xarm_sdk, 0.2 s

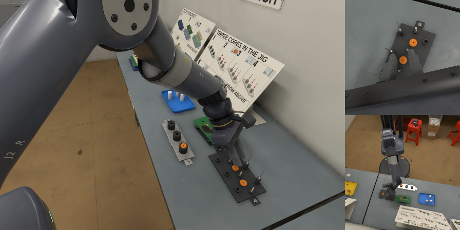R 657 -39 69, 19 -53 -82, -93 -36 2, 25. Base. Camera 288 -196 516, 46 62 -64, 82 -57 3
arm.set_servo_cartesian([656.9, -39.3, 68.9, 178.9, -34.7, -68.1])
arm.set_gripper_position(196)
base.move(0.0, 0.0, 0.0)

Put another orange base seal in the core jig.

arm.set_servo_cartesian([656.6, -39.6, 64.0, 179.0, -34.7, -68.0])
base.move(0.1, 0.1, 0.0)
